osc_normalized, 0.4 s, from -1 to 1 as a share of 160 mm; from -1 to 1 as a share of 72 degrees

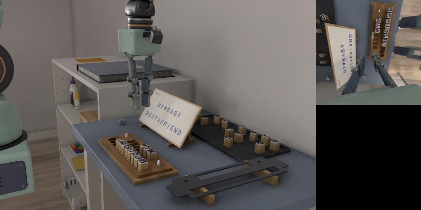R 393 72 123, -1 0 -100, -95 -32 1, 25. Base. Camera 59 -674 333, 44 86 -26, 89 -46 0

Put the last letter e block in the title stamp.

[0.490, 0.224, 0.193, 0.004, -0.002, 0.233, 0.63, 0.000, 0.000, 0.000]
